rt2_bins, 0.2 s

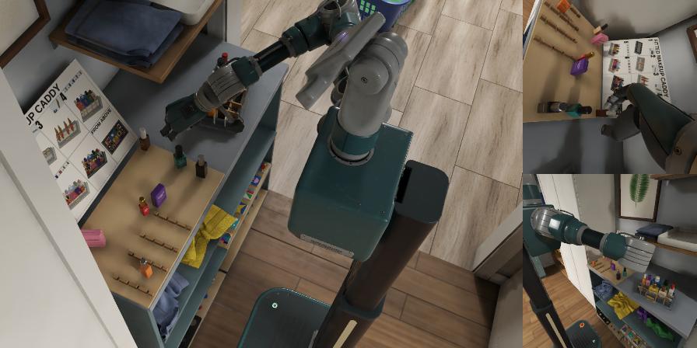R 496 -193 154, 33 -23 -92, 56 83 -1, 31, tips 15 24 124, 23 69 125, 6 70 126, -10 40 66, -22 39 60. Base. Camera 42 571 1321, 15 -52 -84, -93 -36 6

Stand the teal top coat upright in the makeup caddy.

0 129 137 110 128 127 121 173 128 128 128 128 128 128 128 128 128 128 128 128 128 128 128 128 128 128
